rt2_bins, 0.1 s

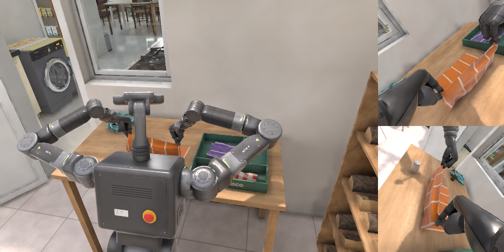R 409 -47 882, -2 0 -100, 43 90 -1, 0, tips 9 52 119, 19 36 118, 7 45 63, -10 43 56, -22 42 51. L 438 214 883, -13 -22 -97, -90 43 2, 0, tips 7 -49 122, 18 -47 124, 7 -46 64, -10 -43 56, -22 -42 51. Base. Camera -551 -347 1605, 82 21 -53, 20 -98 -6

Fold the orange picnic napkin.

0 133 127 123 128 130 127 255 128 128 128 128 128 128 128 128 128 128 128 128 128 128 128 133 128 123 131 129 127 254 128 128 128 128 128 128 128 128 128 128 128 128 128 128 128 128 128 128
